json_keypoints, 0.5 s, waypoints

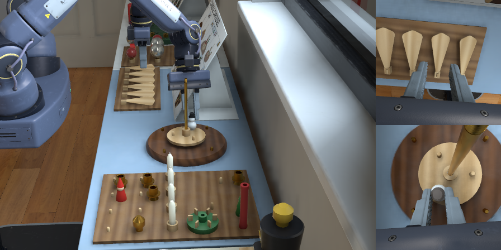R 526 -116 75, 4 -42 -91, -99 -10 0, 17. L 393 186 124, 0 0 -100, 0 -100 0, 30. Base. Camera 442 -1519 743, 5 90 -44, 100 -6 -1
{"right": {"points": [520.3, -65.1, 183.6, 544.0, -113.7, 74.9, 507.1, -117.4, 74.8]}, "left": {"points": [393.7, 185.9, 243.7, 393.5, 160.9, 123.7, 393.5, 210.9, 123.7]}, "base": [0.0, 0.0, 0.000]}

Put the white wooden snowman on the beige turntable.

{"right": {"points": [519.9, -65.2, 182.1, 554.0, -112.6, 73.3, 496.3, -118.4, 73.2]}, "left": {"points": [393.8, 185.8, 243.6, 393.6, 160.9, 123.6, 393.6, 210.9, 123.7]}, "base": [0.0, -0.2, 0.000]}
